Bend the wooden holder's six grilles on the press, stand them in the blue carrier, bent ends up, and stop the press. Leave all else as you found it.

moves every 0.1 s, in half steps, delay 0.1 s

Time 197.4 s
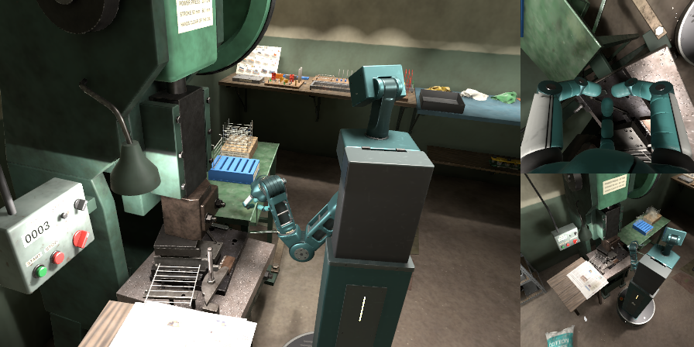C528 R500700556474589538505540409017t500482637i514508637m486508636e543716515

R465426384503464512500t500501500i501500500m499500500
R465428384502462511500i502501501
R463432382500462510500t500501501
R459438382500460510500
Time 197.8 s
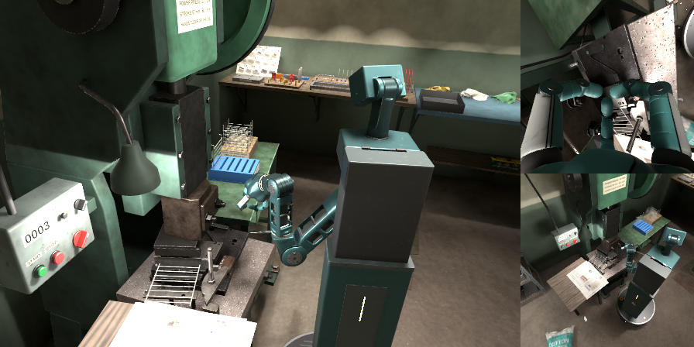C528 R492684531457585531526544414014t500484636i513507636m487507635e532708500

R453444380498460509500
R445456379495460504500
R437470383494460498500
R428492389493464490500
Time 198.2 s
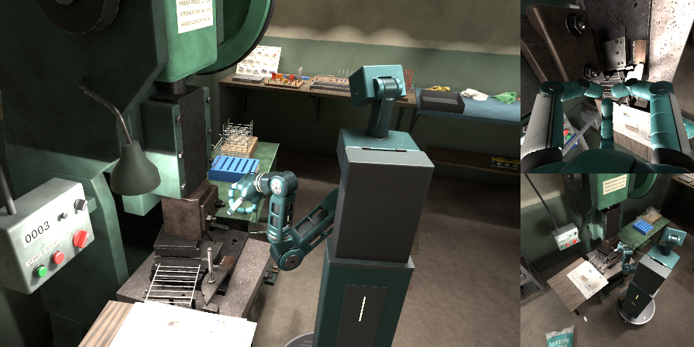C528 R481672504446583516548546425015t500484636i514508636m486508636e527698484

R422510397492468484500
R420528410493476480500
R420542423496482479500
R421554436498486479500
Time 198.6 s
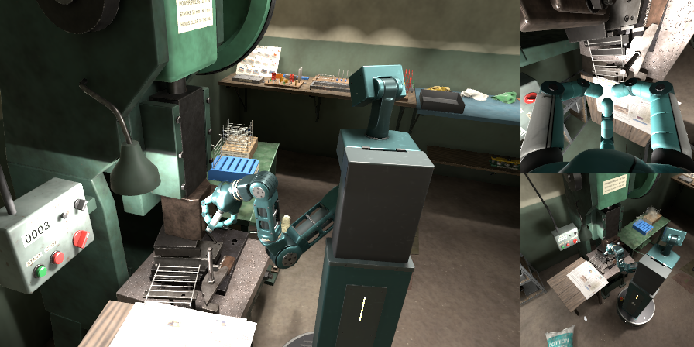C528 R465673481454589500569536437015t500484636i514508636m486508636e523691479

R423560445500490480500
R429566462500494480500
R434572475503494480500
R436580495503496480500
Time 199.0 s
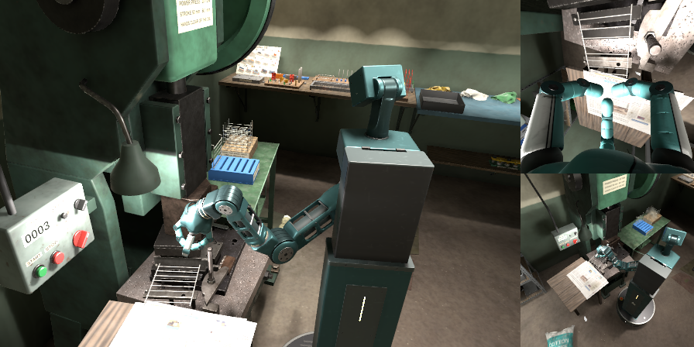C528 R449686468470595497579523443015t500484636i514508636m486508636e520685478

R439586515503496480500
R447590538501496478500
R455592554500498477500
R465590564500498480500
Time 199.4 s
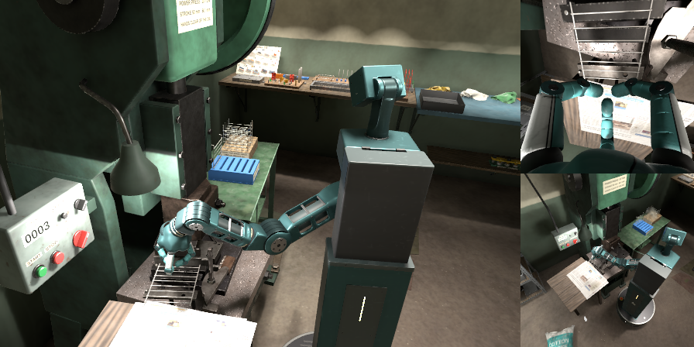C528 R437703470487599499584511447015t500484636i514508636m486508636e515679482

R475582566499498484500
R486564552498500489500
R495546534
R500532517500500500500
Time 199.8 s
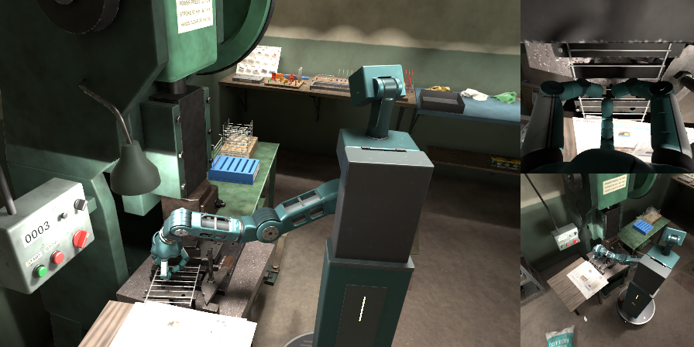C528 R432720482500600499585499448015t500484636i514508636m486508636e510674490

R501524508
R499516504
R499510502
hold
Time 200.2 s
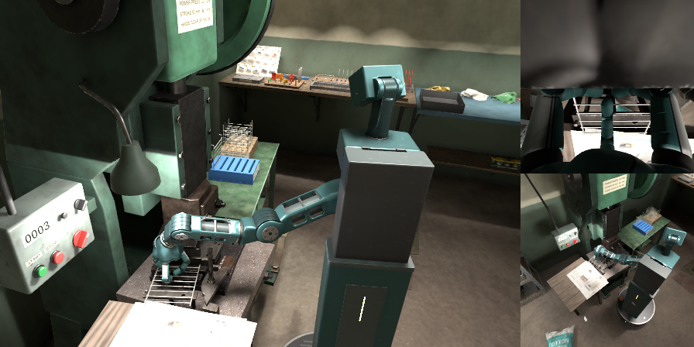C528 R432726484500600498585499448015t500484636i514508636m486508636e511676491

Rm499500502
hold
hold
Rm498501503
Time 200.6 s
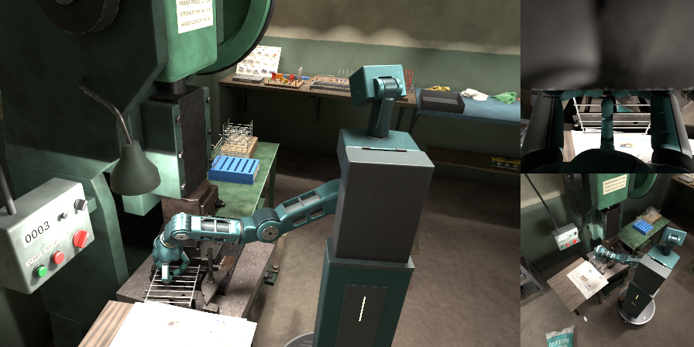C528 R432726484500600498585499448014t500484637i514508636m487507635e511676491

R500506503
Rt500502500i499499500m499500502
Rt500505500i496497500m503498501
Rt500505500
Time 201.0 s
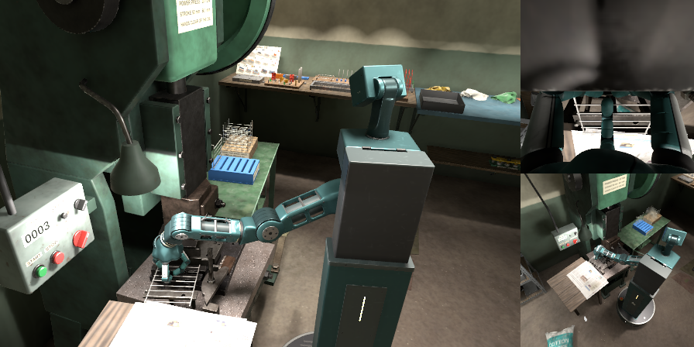C528 R432726484500600498585499448014t500485636i514508637m487507636e511676491

Rt500505500i496497500m503498501
Rt500505500i496497500m503498501
Rt500505500i496497500m504498501
Rt500505500i495497500m500500501
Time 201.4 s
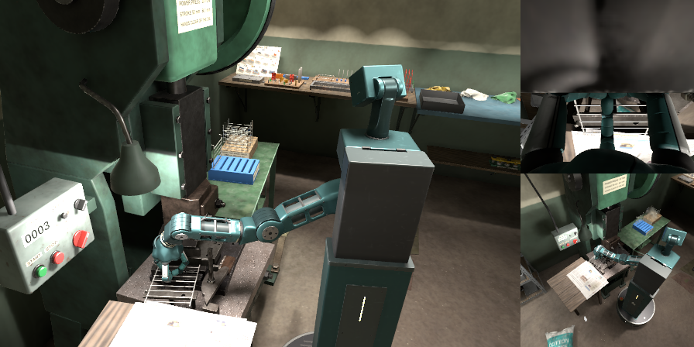C528 R432726485500600498585499448003t500491637i509505637m491505636e511676492

Rt500501498i498499498m502499498
Rt500503497i496498496m505497496
R503502500
R503494500
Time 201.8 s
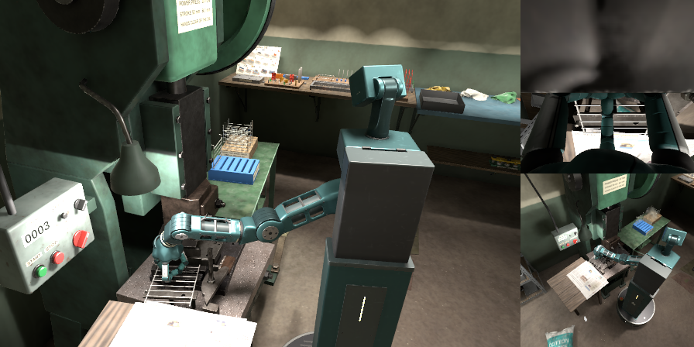C528 R432726485500600498585499448002t500492637i508504637m491505636e511676492

R500484497
R499472494t500504497i495497496m505497496
R501468486i494497495m506496496
R500466477
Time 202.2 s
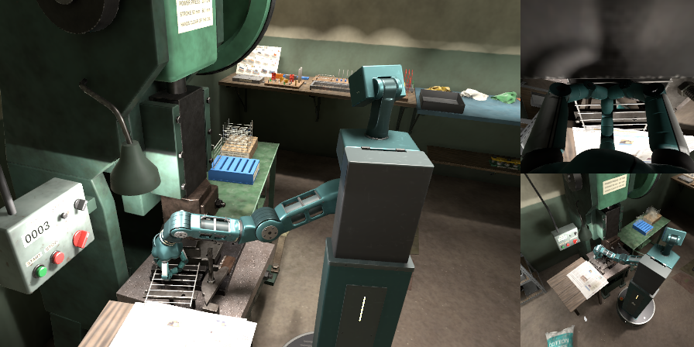C528 R432723484500600499585499448001t500492636i508504637m491505636e510675491

R501472476t500505496i493496494m507496495
R502476481t500506496i492495494m508495494
R500486490
R500494497t500507495i491495492m509495493
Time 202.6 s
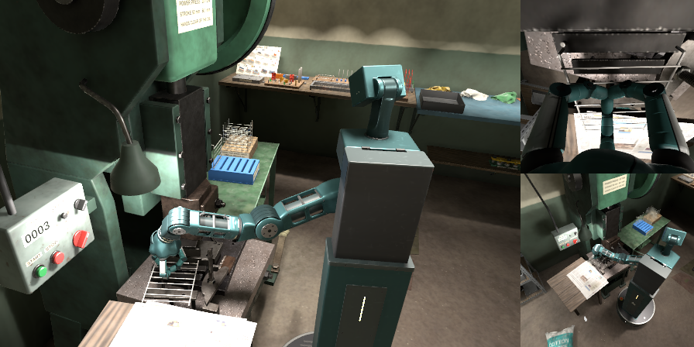C528 R432717479500600499585499448001t500492636i508504637m491505636e510671488

hold
hold
hold
hold
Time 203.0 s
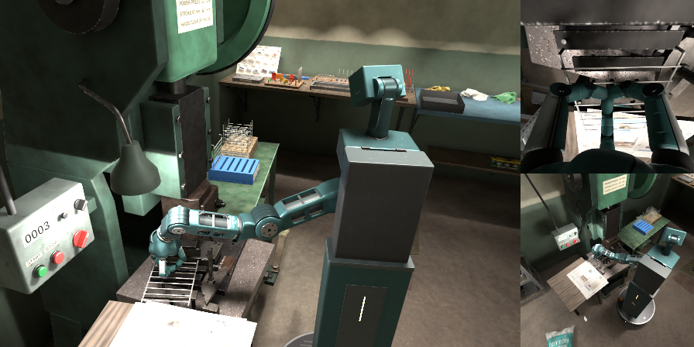C528 R432716479500600499585499448000t500493636i507504637m491505636e510670488

hold
hold
hold
hold
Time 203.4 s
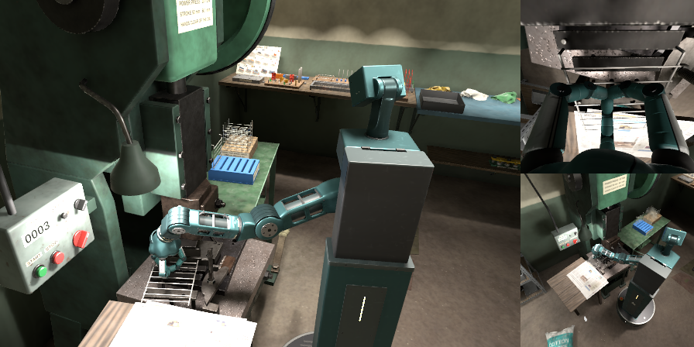C528 R432716479500600499585499448000t500493636i507504637m491505636e510670488

hold
hold
R500486487490502503500
R503472470479506504500
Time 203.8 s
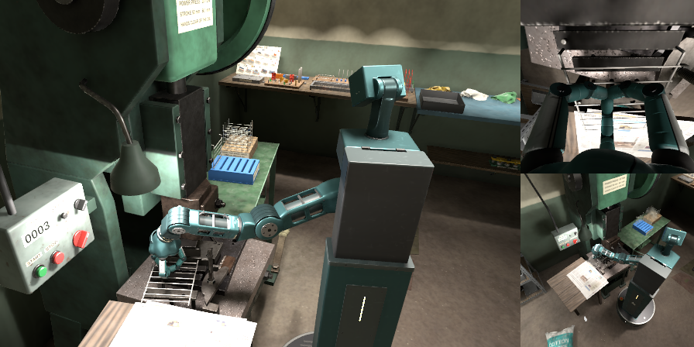C528 R432716479500600499585499448000t500493636i507504637m491505636e510670488

R508452449464510508500
R514434431450512510500
R529424427442514507500
R543420432440516503500
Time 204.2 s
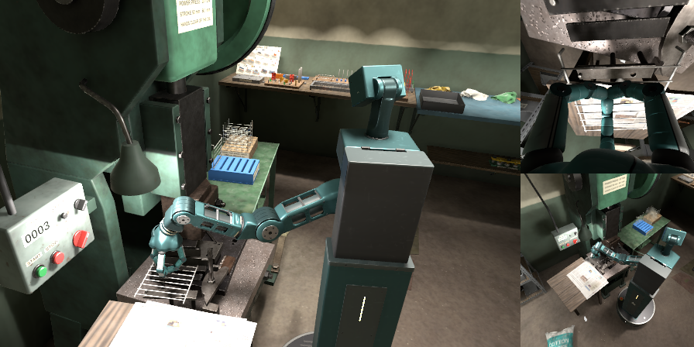C528 R433706468493596474582491444000t500493636i507504637m491505636e511674489

R556420442440514497500
R566422452438512493500
R575426463437512491500
R580432473437512488500
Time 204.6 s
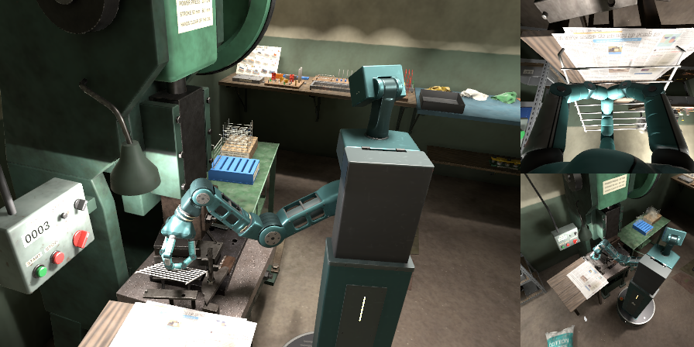C528 R444688454487575436576465445000t500493636i507504637m491505636e513682492

R586444482437512488500
R593454489436510485500
R599466494436508482500
R601476498437508478500
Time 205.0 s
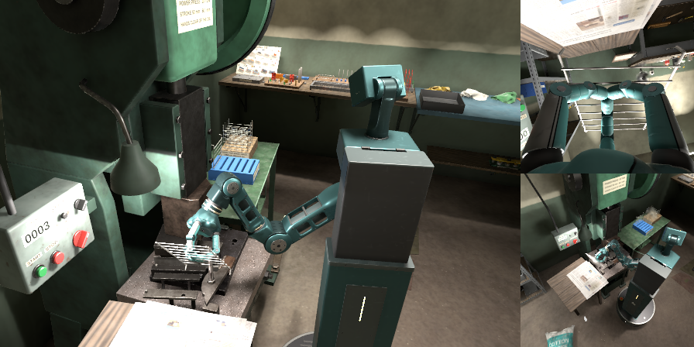C528 R463675448484540410567437461000t500493636i507504637m491505636e520695499

R605480503436508475500
R608482509438508473500
R608482513440506473500
R601482515445504474500
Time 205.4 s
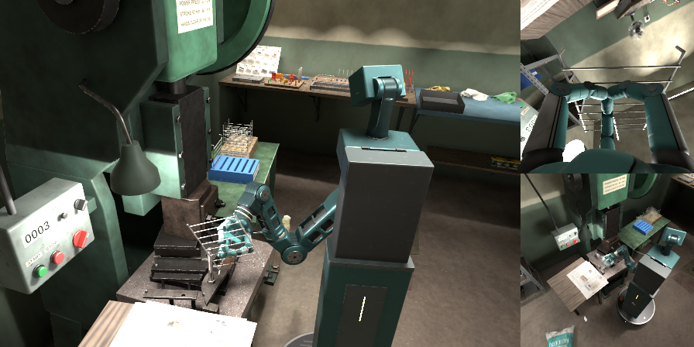C528 R485669448480498402553416491000t500493636i507504637m491505636e538713506

R578484513458502479500
R550488510474500485500
R522494504486500492500
hold
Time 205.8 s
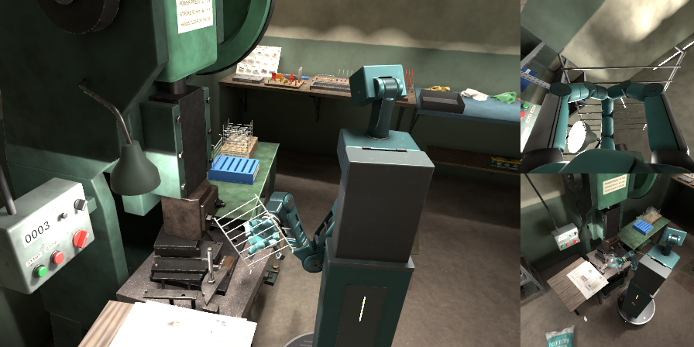C528 R502665451475472407540410517000t500493636i507504637m491505636e555723509

R500500500500498500500
R500500500
hold
hold
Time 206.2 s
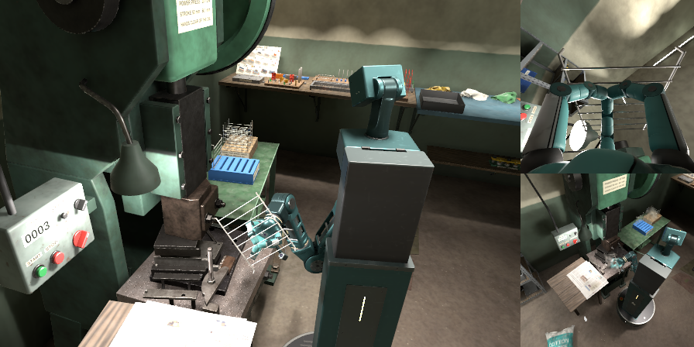C528 R503664451475470408538410519000t500493636i507504637m491505636e556723509

hold
hold
R498502499
hold
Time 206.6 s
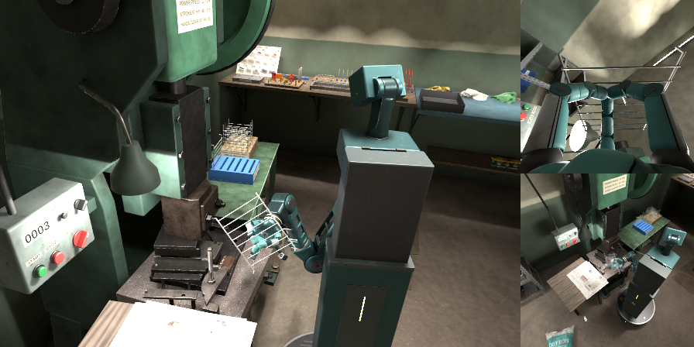C528 R503664451475470408538410519000t500493636i507504637m491505636e556723509

hold
hold
hold
hold
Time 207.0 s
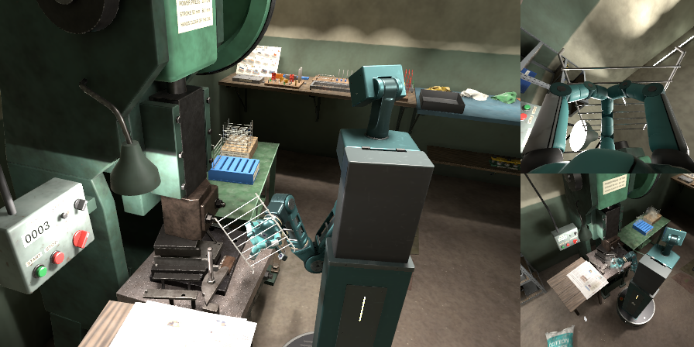C528 R503665451475470408538410519000t500493636i507504637m491505636e557723509

hold
hold
hold
hold
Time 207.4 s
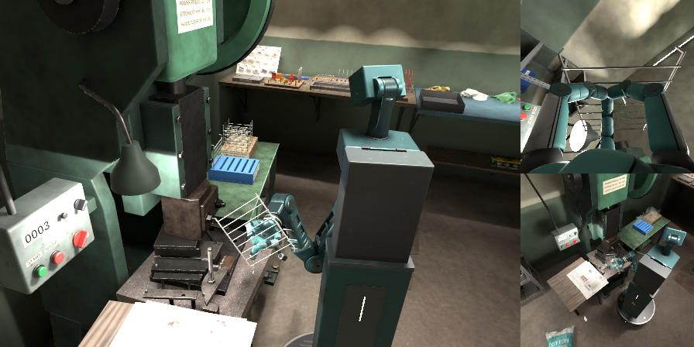C528 R503665451475470408538410519000t500493636i507504637m491505636e557723509

hold
B502500500
B508500500
B515500500
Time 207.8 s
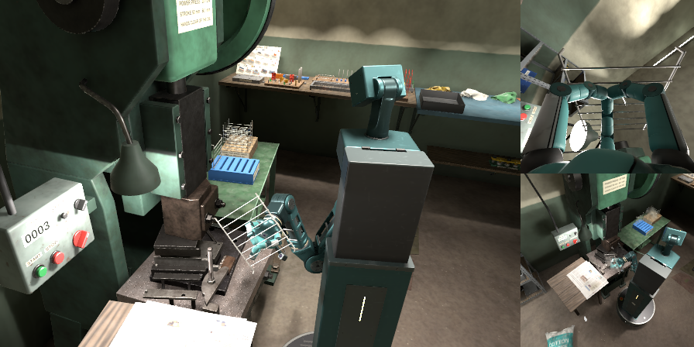C528 R503665451475470408538410519000t500493636i507504637m491505636e557723509

B522500499
B528500499
B535500499
B541500498
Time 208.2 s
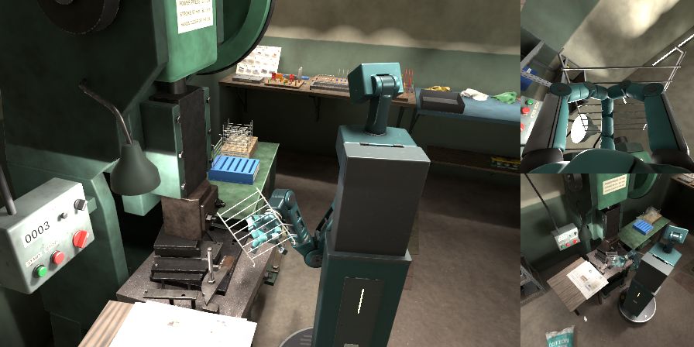C528 R504665460475470408538410519000t500493636i507504637m491505636e557723518

B547500498
B552500498
B557500498
B561500497
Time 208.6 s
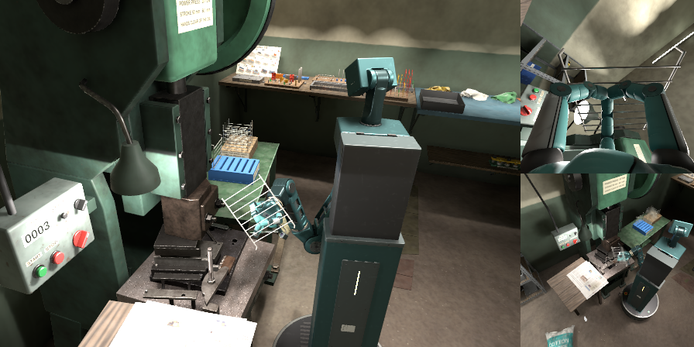C528 R505665477475471408539410518000t500493636i507504637m491505636e559723538

B564500497
B567500497
B570500498
B571500497
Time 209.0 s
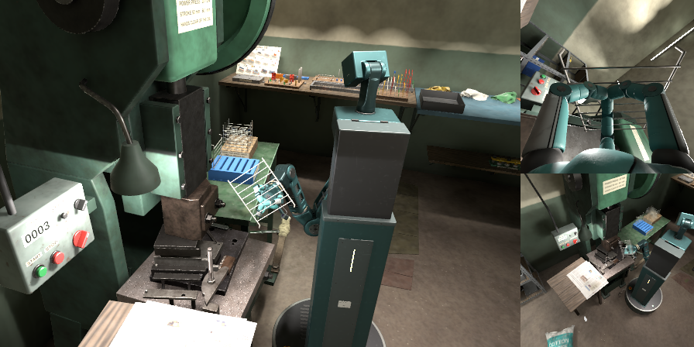C528 R507665509474470408539410518000t500493636i507504637m491505636e562723566

B572500497
B572500497
B572500497
B571500497
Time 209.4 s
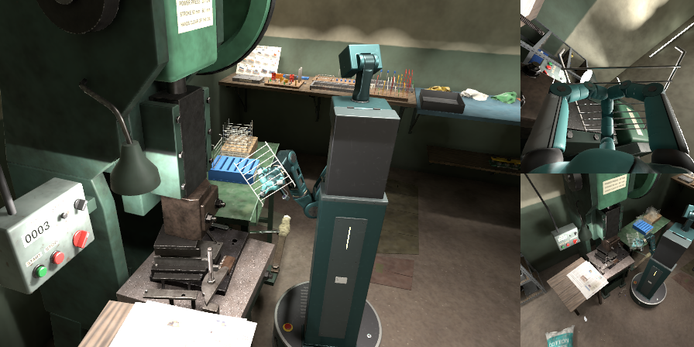C528 R510665541473470408539410518000t500493636i507504637m491505636e565723597

B569500497
B566500498
B563500498
B559500498
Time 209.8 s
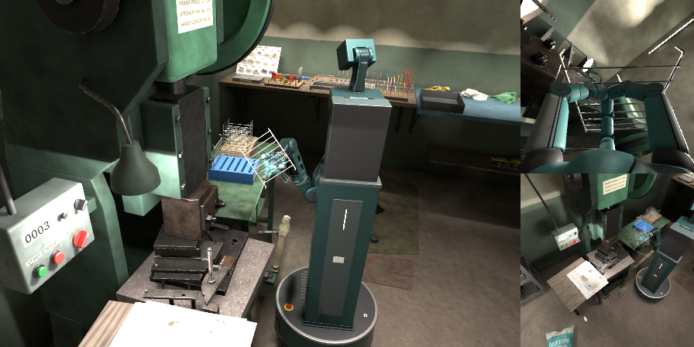C528 R513665572473470408539410518000t500493636i507504637m491505636e569723628

B555500497
B550500498
B545500498
B539500498
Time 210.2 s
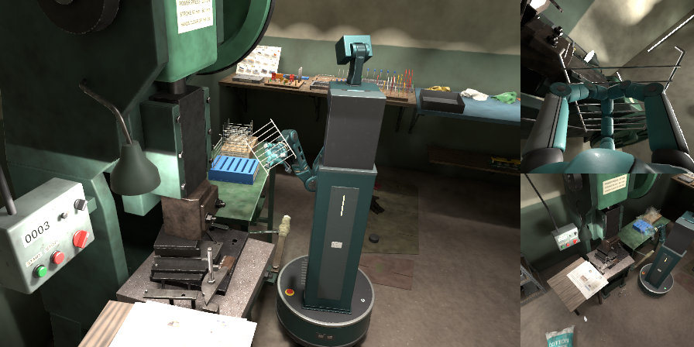C528 R516665597472470409539410517000t500493636i507504637m491505636e571723652

B533500498
B526500499
B520500500
B513500500
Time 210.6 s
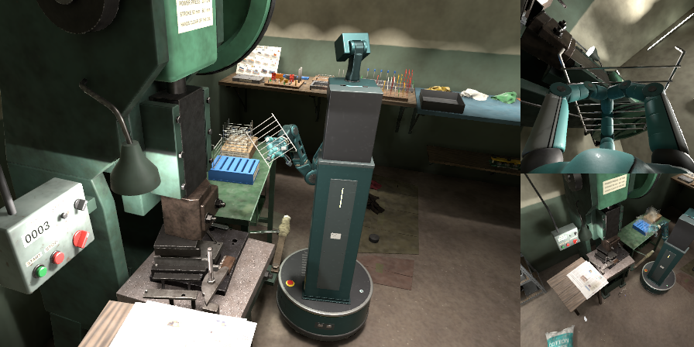C528 R517665612472470409539410517000t500493636i507504637m491505636e573723667

hold
hold
hold
hold
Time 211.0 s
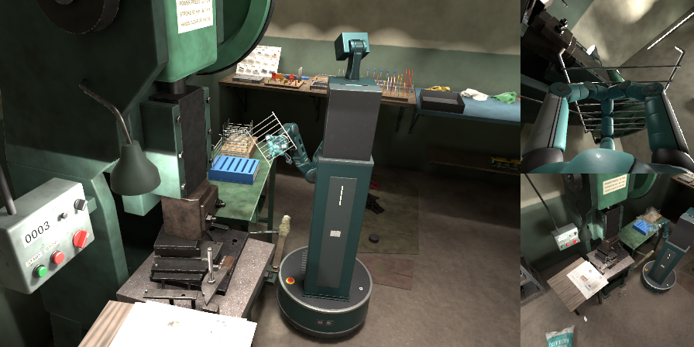C528 R518665615472470409539410517000t500493636i507504637m491505636e574723670

hold
hold
hold
hold
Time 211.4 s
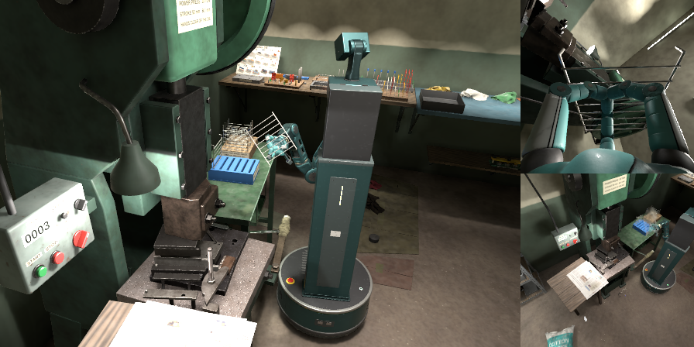C528 R518665615472470409539410517000t500493636i507504637m491505636e574723670

hold
hold
hold
hold
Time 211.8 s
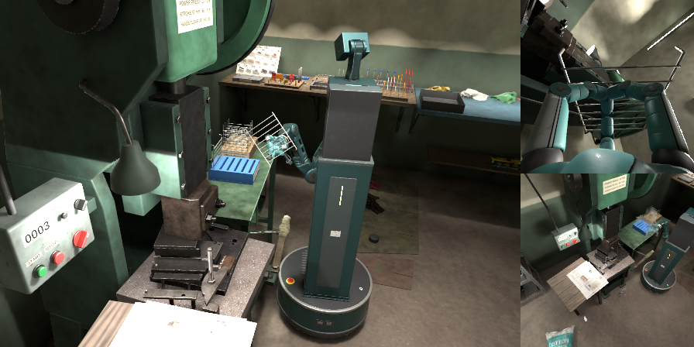C528 R518665615472470409539410517000t500493636i507504637m491505636e574723670

R490500507493504492500
R478500519483510482500
R462500534468516469500
R447500548457522458500
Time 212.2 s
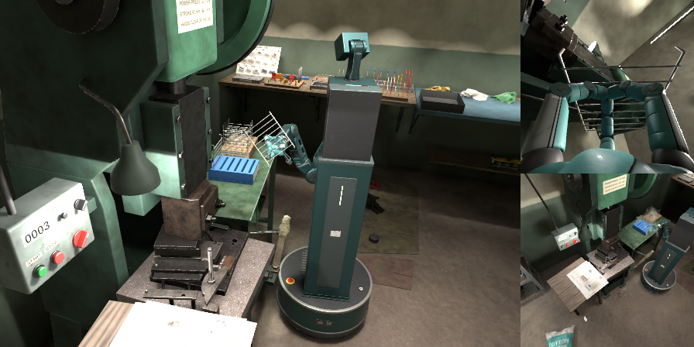C528 R515665617467467412534408521000t500493636i507504637m491505636e575724671

R440504557449524452500
R439506562444526451500
R439510565443526453500
R440512567442524454500
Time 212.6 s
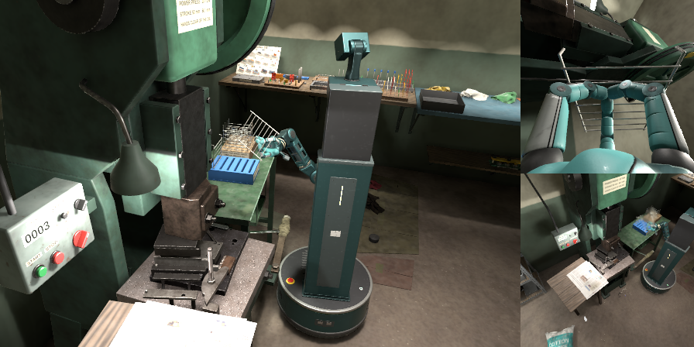C528 R504665627443455431512412547000t500493636i507504637m491505636e582726672

R440516570441522456500
R442518571441522456500
R445522574437522458500
R445524577436522459500
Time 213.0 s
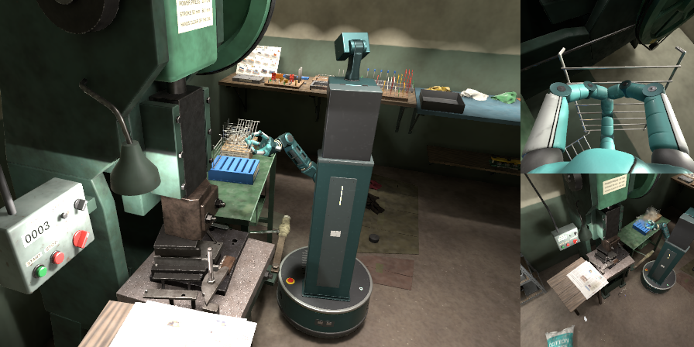C528 R488668645415458468496444583000t500493636i507504637m491505636e585727673

R448528576436522462500
R450528577435520464500
R453532580432520467500
R455536581433520470500
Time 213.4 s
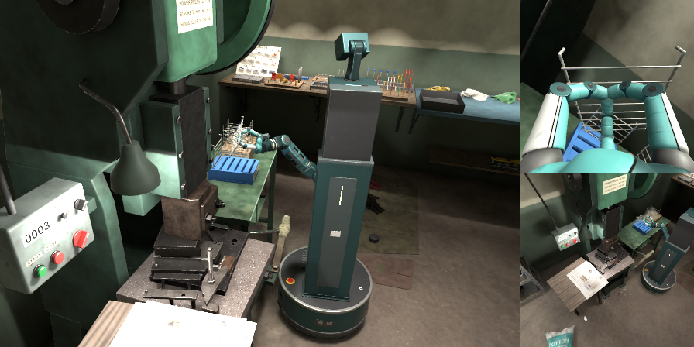C528 R476675663403477499501491600000t500493636i507504637m491505636e585727673

R457538578433518473500
R462536571438516476500
R472530554453514483500
R484520535468510489500
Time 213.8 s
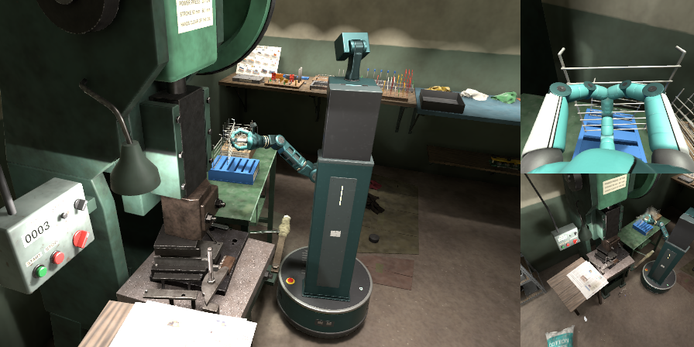C528 R467683681402502518517538591000t500493636i507504637m491505636e581726675

R492510517484504495500
R499502504
hold
hold
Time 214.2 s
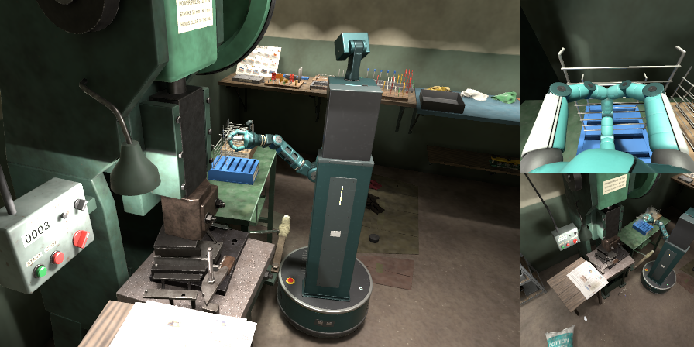C528 R465687686403510521523550583000t500493636i507504637m491505636e579725676

hold
hold
hold
R486502502
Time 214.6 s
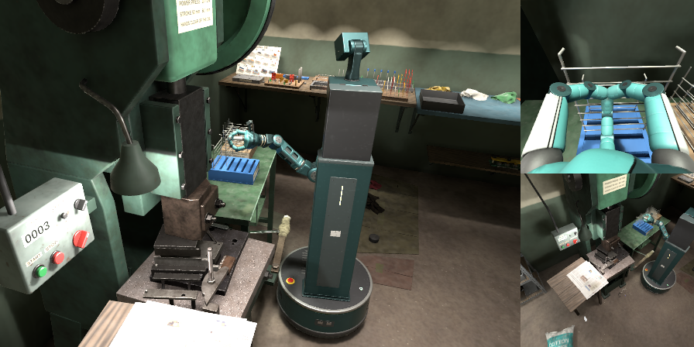C528 R465686686403510521523550583000t500493636i507504637m491505636e579725676

R472502504500502500500
R466506505499502502500
R466510505500502503500
R478516503
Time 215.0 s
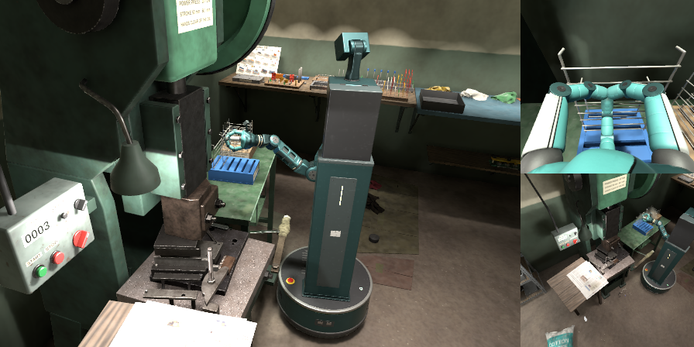C528 R460687687403509522524550583000t500493636i507504637m491505636e576724677

R493520500
R500526500
R502528501
R502536501
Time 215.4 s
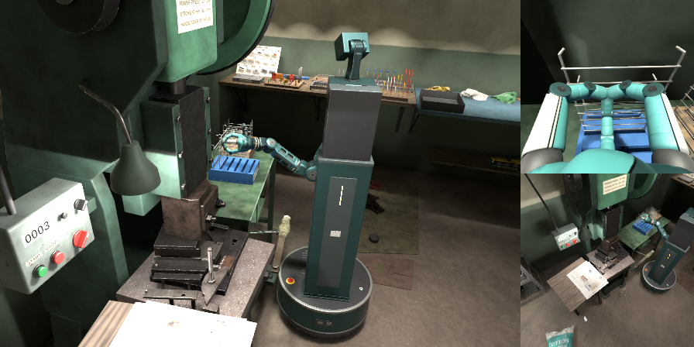C528 R457692687403508522524550583000t500493636i507504637m491505636e576724676

R500542500
R500544500
R500542500
R500532500
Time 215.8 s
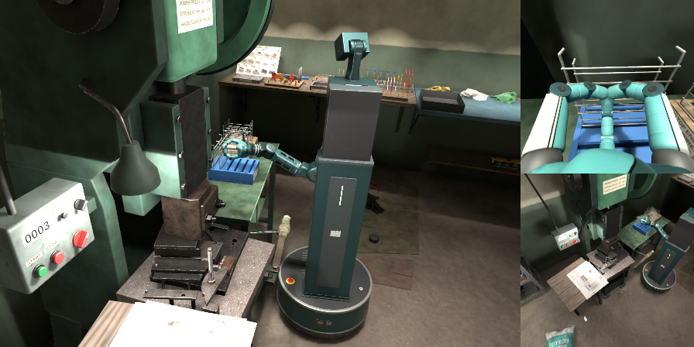C528 R457700687403508523524550583000t500493636i507504637m491505636e579725676

R500518500
hold
hold
hold
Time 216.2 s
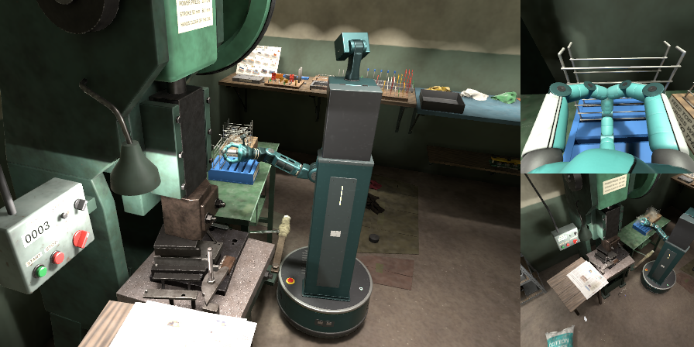C528 R457705687403508523524550583000t500493636i507504637m491505636e580725676

R500500500
hold
hold
hold
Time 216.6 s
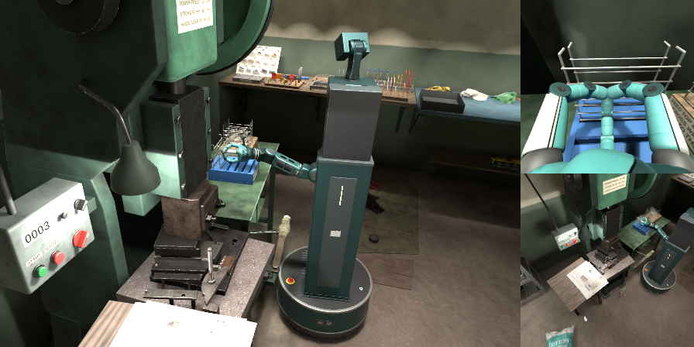C528 R457705687403508523524550583000t500493636i507504637m491505636e580725676

hold
hold
hold
hold
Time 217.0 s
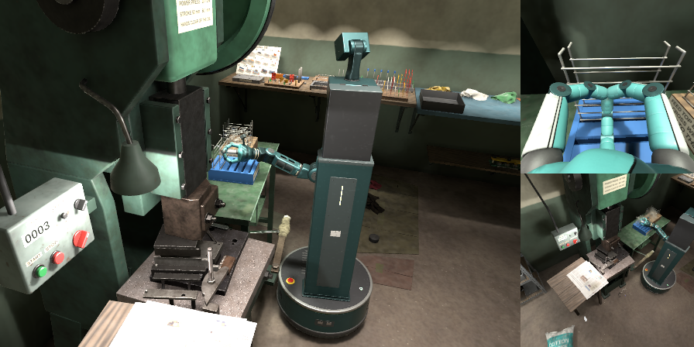C528 R457705687403509523524550583000t500493636i507504637m491505636e580725676

hold
hold
Rt500504497i494497494m507496495
R503500500t500497499i500500498m501499498
